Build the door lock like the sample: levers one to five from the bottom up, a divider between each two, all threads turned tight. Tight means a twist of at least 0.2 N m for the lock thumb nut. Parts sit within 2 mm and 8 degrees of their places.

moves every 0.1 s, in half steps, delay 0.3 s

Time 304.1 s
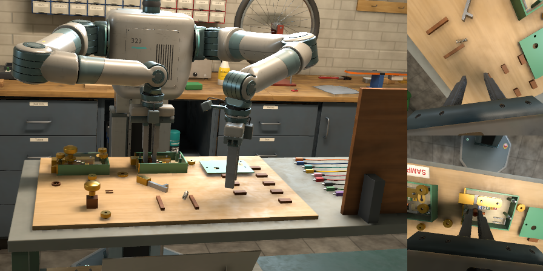C516 R464636646500600500597500524015e385561620 L524630598500600500516500599052e571545667

R497504503
R497500503
R497496503
R497492503
R497490503496500499500
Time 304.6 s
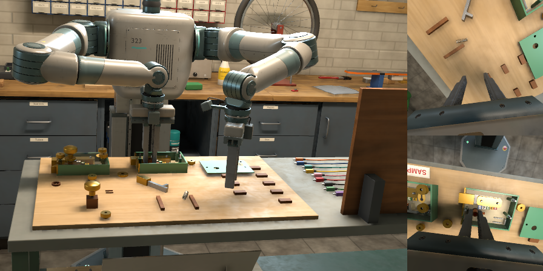C516 R464636646500600500597500524015e384561620 L524630598500600500516500599052e571545667

R497488503490500497500
R497492503483500496500
R497496503481502495500
R500500503
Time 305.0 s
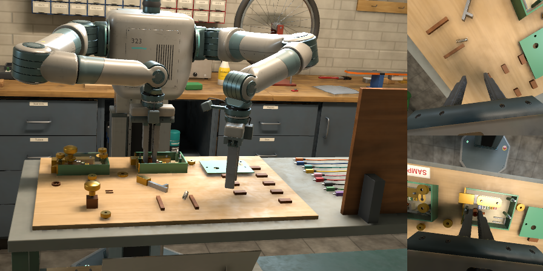C516 R464635646500600499597500524015e384560620 L524630598500600500516500599052e571545667

R500504503
R500506503
R499506504
R497506503504500501500
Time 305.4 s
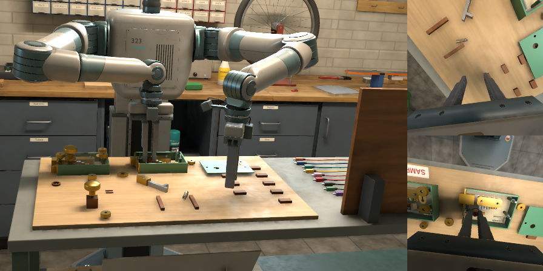C516 R464635647502600490597500523015e385560620 L524630598500600500516500599052e571545667

R499504502510500503500
R499506502515500504500
R499508502517500504500
R499508502513500503500
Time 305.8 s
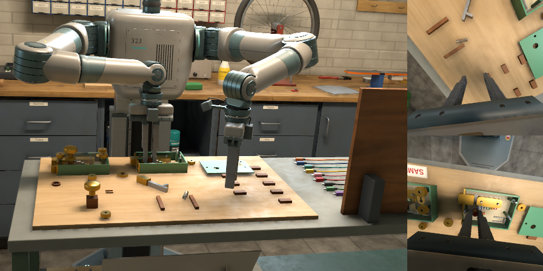C516 R464636647502600492597500523015e385560620 L524630598500600500516500599052e571545667

hold
hold
hold
hold
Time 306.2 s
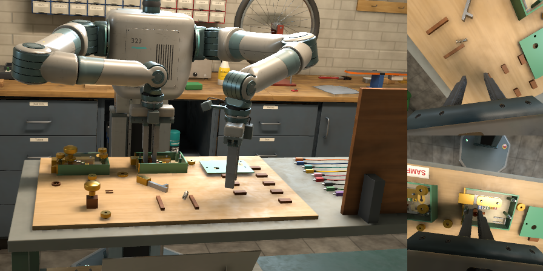C516 R464636646500600500597500523015e384561620 L524630598500600500516500599052e571545667

R497498503
R497490503
R497482503
R497472503e498474499
R497468503e501474496
R499468502
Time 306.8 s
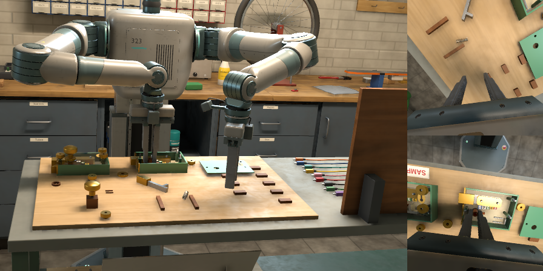C516 R464636646500600500597500523015e384561620 L524630598500600500516500599052e571545667

R500470503
R500472500
R499478502494500498500
R500486503487500497500
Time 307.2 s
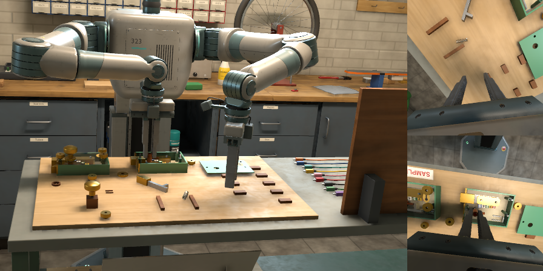C516 R464631647500600500597500523015e384557620 L524630598500600500516500599052e571545667

R499492504483500496500
R499496504483500496500
R500498503487500497500
hold
